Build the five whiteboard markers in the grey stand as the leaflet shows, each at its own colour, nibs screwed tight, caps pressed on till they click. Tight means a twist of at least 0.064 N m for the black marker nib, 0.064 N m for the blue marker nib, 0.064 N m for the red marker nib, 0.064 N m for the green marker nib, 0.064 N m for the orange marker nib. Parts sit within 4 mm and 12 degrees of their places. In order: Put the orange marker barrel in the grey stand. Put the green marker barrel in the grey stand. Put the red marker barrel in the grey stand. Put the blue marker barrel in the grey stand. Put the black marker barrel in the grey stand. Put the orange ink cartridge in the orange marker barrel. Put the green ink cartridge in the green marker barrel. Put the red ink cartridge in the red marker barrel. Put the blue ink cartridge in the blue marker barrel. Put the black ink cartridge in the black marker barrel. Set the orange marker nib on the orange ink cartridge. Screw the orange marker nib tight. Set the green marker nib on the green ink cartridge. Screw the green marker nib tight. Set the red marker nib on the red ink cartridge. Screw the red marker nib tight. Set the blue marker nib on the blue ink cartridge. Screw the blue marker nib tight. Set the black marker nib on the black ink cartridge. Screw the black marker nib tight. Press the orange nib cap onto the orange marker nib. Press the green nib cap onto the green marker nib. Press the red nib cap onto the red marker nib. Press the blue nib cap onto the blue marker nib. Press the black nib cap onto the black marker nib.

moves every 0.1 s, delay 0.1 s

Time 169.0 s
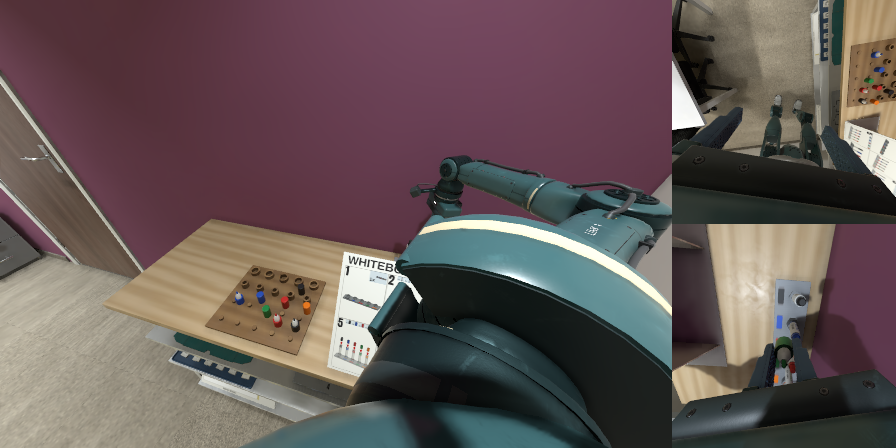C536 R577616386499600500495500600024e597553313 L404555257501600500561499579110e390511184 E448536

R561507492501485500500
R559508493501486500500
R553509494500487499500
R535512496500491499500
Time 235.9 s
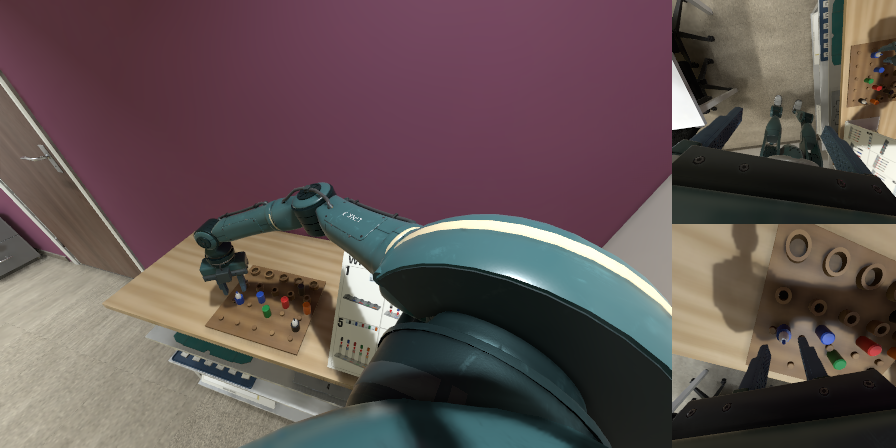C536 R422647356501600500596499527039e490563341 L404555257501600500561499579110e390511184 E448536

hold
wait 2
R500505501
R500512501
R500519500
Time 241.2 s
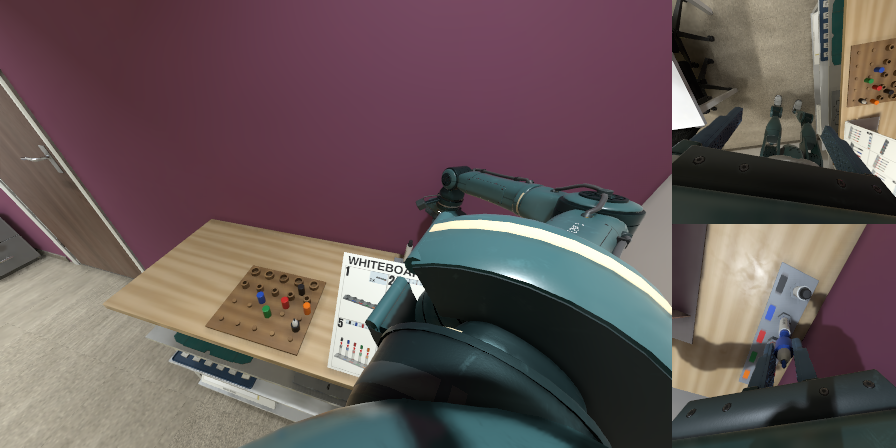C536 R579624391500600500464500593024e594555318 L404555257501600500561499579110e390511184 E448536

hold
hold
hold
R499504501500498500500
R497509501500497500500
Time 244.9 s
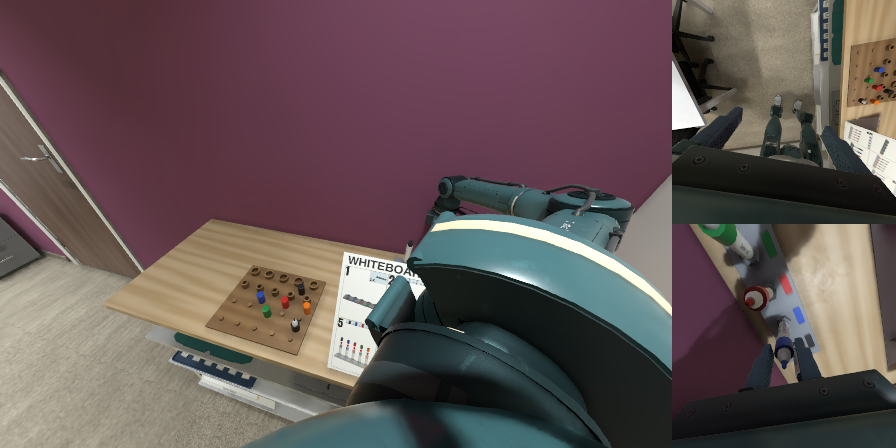C536 R579631391500600500453500412034e593556320 L404555257501600500561499579110e390511184 E448536

R500500500500496500500
R500500500500477500500
R500500500500458500500
R499499500500449500500
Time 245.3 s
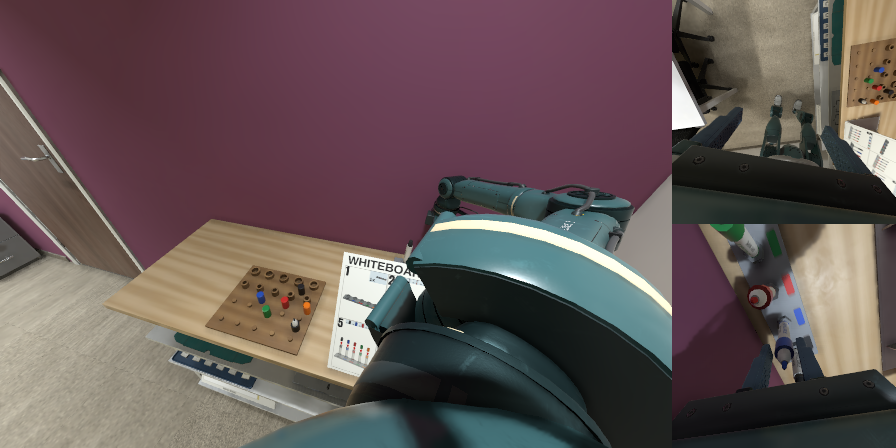C536 R579632391500600500466500406034e593555320 L404555257501600500561499579110e390511184 E448536

R500499500501447500500e501501498
R500500500501446500500
R500501500500446500500
R500500500500447500500e499501502
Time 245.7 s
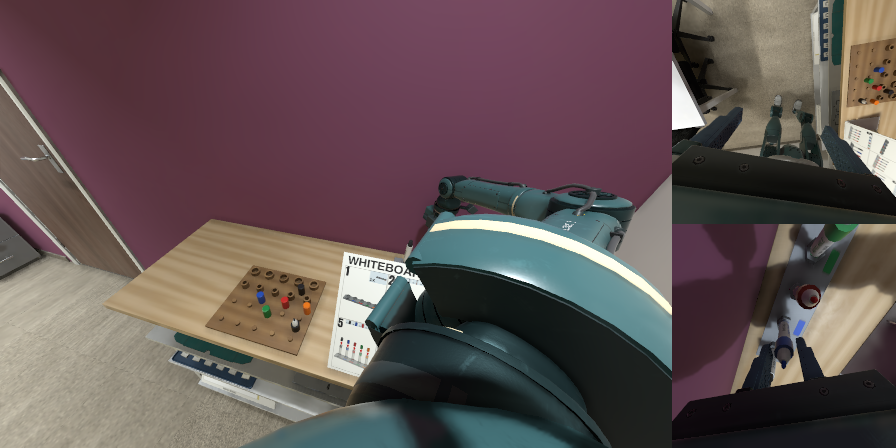C536 R579631391500600500533500406034e593555320 L404555257501600500561499579110e390511184 E448536

R500500500501447500500
R500500500501446500500
R500500500500446499500e500501499
R500499500500447499500
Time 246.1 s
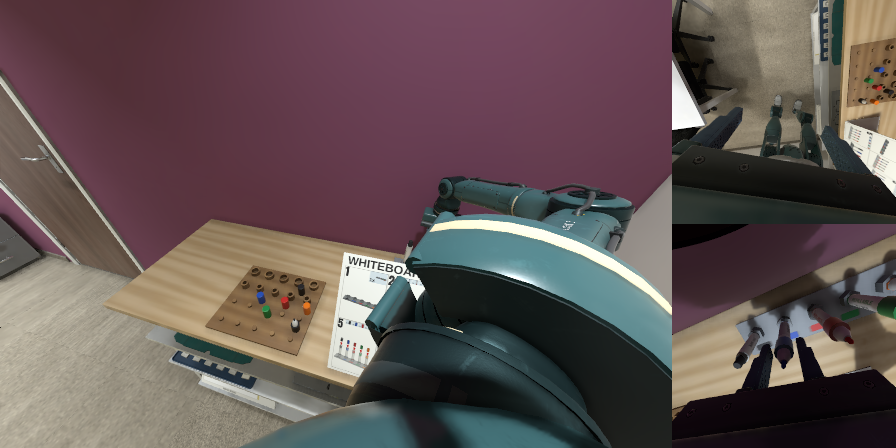C536 R578632391499600500595501468034e593555320 L404555257501600500561499579110e389511184 E448536

R500500500500447500500
R500500500500447500500
R500500500501447500500
R500500500501446500500e501502498
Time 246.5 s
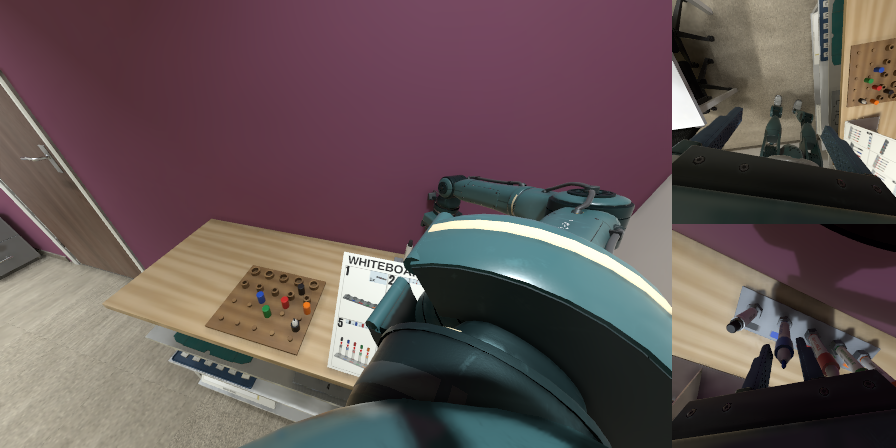C536 R579631391500600500589500545034e592555320 L404555257501600500561499579110e390511184 E448536

R500500500500446500500
R500500500500447500500
R500500500501447499500
R500500500501446500500e500502500
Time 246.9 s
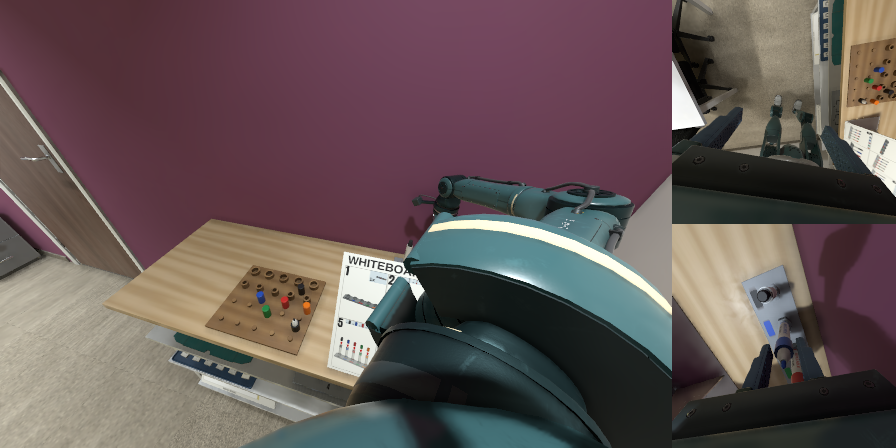C536 R578631391500600500530501596034e592555320 L404555257501600500561499579110e390511184 E448536

R500500500500450500500
R500500500500469500500
hold
hold
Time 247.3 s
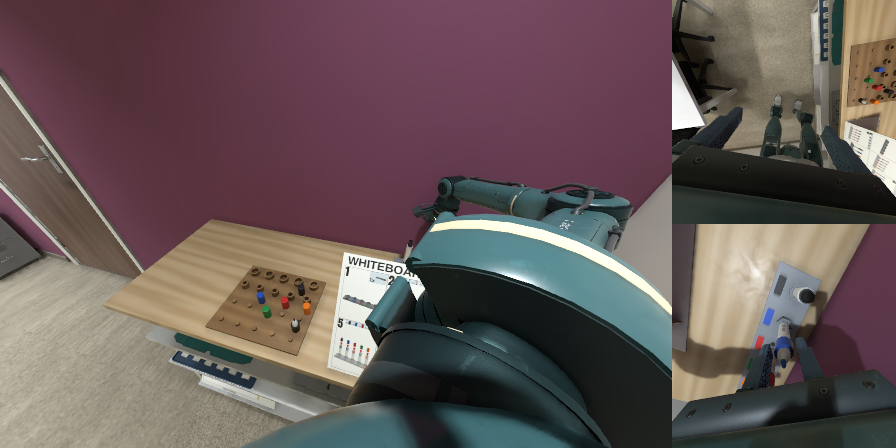C536 R578632391500600500464500593034e592555320 L404556257501600500561499579110e389511184 E448536

R500500500500500500486
hold
hold
hold
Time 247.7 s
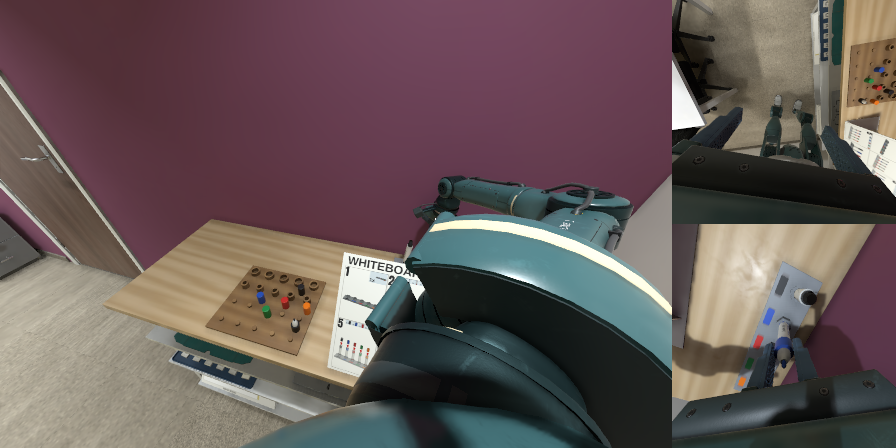C536 R578631391500600500462500593025e592555320 L404556257501600500561499579110e390511184 E448536

R500500500500504500500
R500500500500522500500
R500500500500542500500e501502498
R500500500500552500500
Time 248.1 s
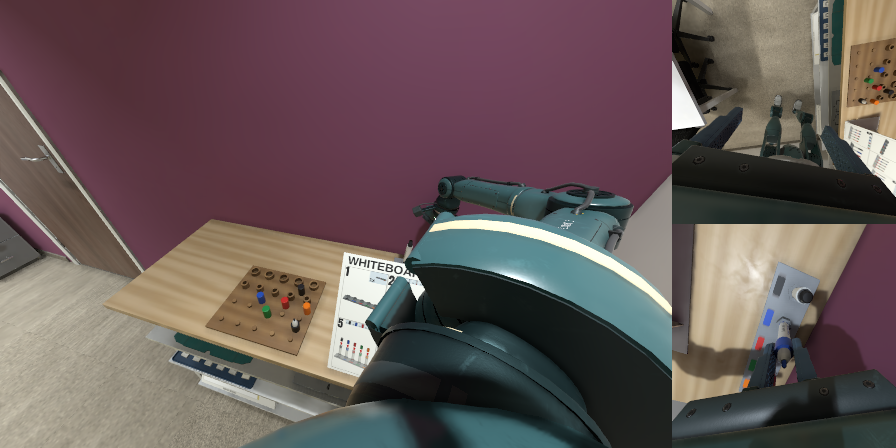C536 R578631391500600500476500597024e592555320 L404556257501600500561499579110e390511184 E448536

R500500500499553500500
R500500500499553500500e499501502
R500500500499554500500
R500500499500554500500
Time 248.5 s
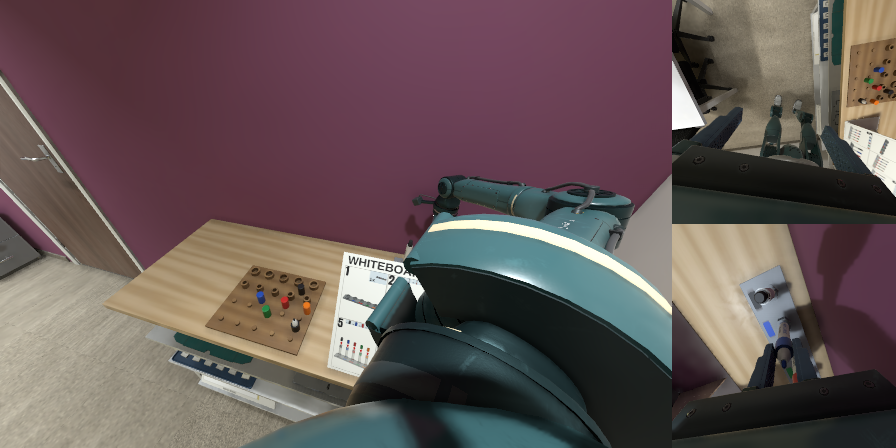C536 R578631391500600500551500586024e593555320 L404555257501600500561499579110e390511184 E448536

R500500499500553501500
R500500500499553501500e499502501
R500500500499554501500
R499501500499554501500
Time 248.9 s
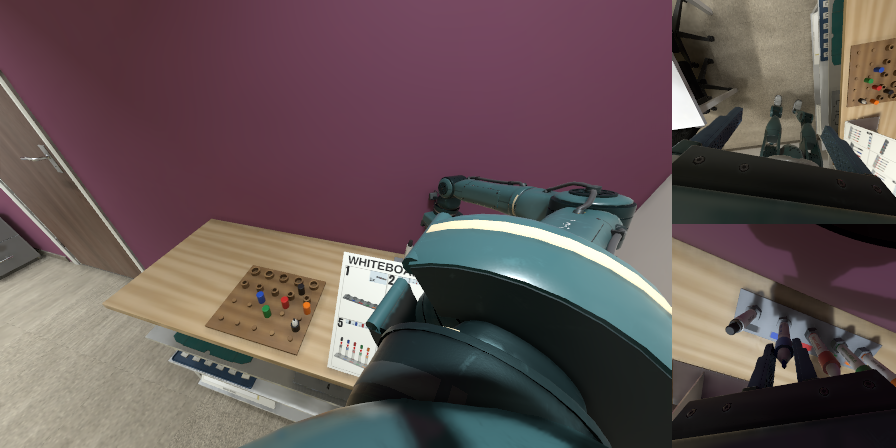C536 R579631391500600500597500522024e593555320 L405555257501600500561499579110e390511184 E448536

R499501500500553501500e500501501
R499501500500553501500
R500501500500553501500
R500501500500553501500e500502501
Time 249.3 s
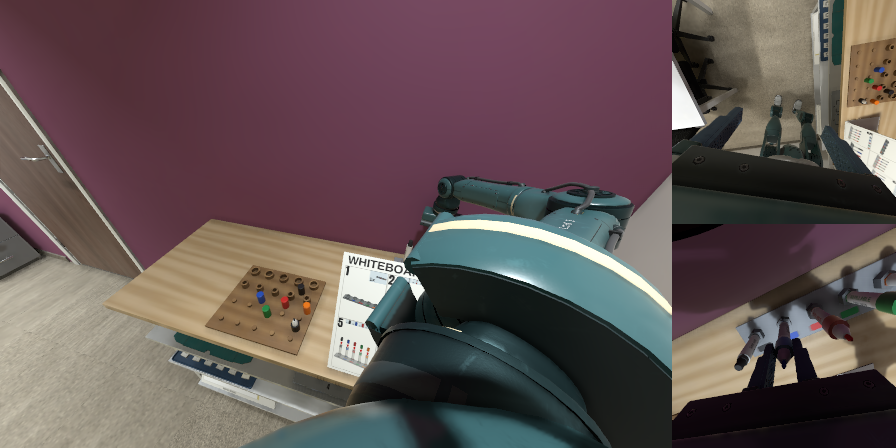C536 R579631391501600500589500454024e593555320 L404555257501600500561499579110e390511184 E448536

R499501500499554501500
R499501500500554501500
R500501500500553500500e500502500
R500501500500553500500
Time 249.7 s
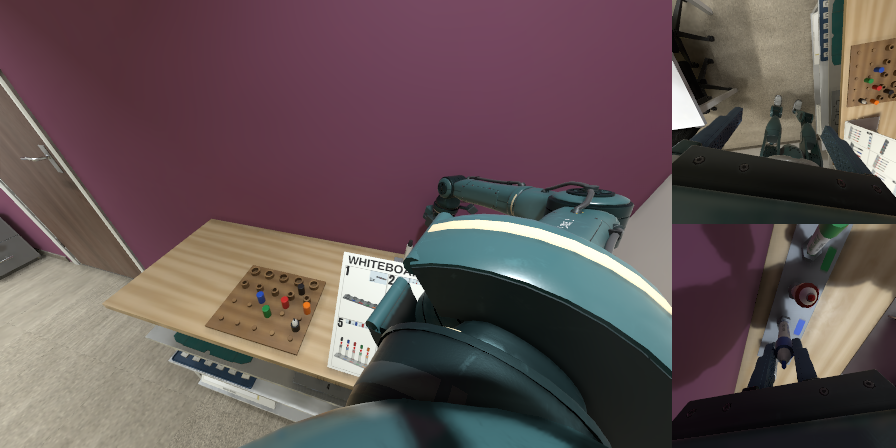C536 R578631391500600500519500402024e592554320 L404555257501600500561499579110e390511184 E448536

R500501500500550501500
R500501500500531501500
R500501500500511500500
hold
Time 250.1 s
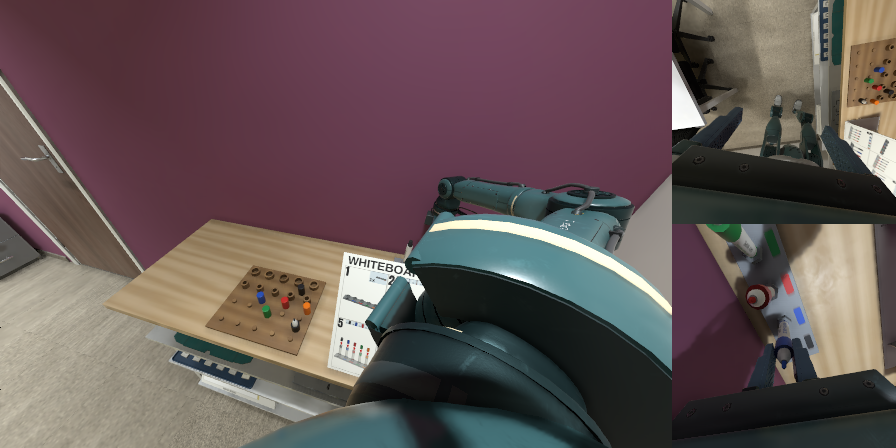C536 R579632391500600500457500410024e593555320 L405555257501600500561499579110e390511184 E448536

hold
R500501500500500500510
hold
hold
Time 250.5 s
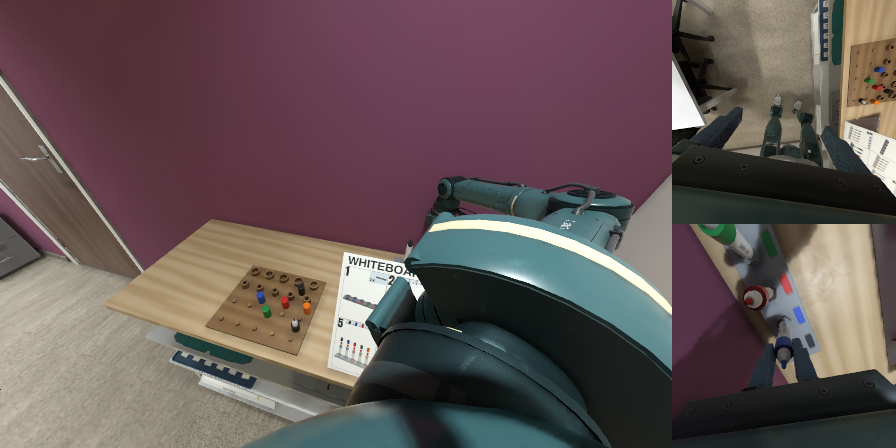C536 R578632391500600500453500412028e593555320 L404555257501600500561499579110e390511184 E448536

hold
R500499500500496500500
R500499500500477500500
R500500500500458500500e500502500
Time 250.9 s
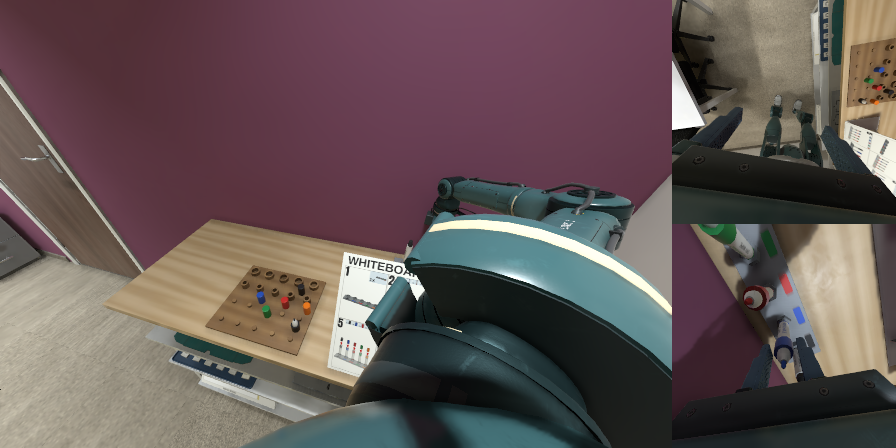C536 R579632391500600500455500411034e593555320 L404555257501600500561499579110e390511184 E448536

R500500501500449500500
R500500500500447500500
R500500500500446500500e500501499
R500500500500446500500
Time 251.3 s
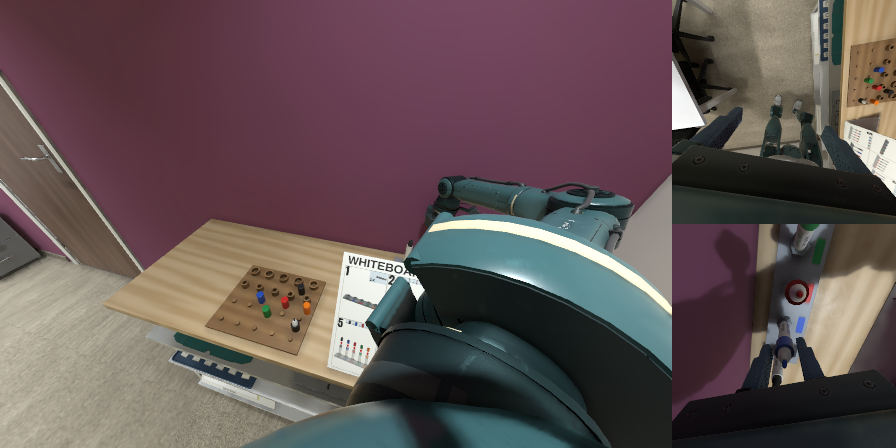C536 R578631391500600500523500403034e593555320 L404555257501600500561499579110e390511184 E448536

R500500500500447500500
R500500500501447500500
R500500500501446500500e501502498
R500500500500446500500
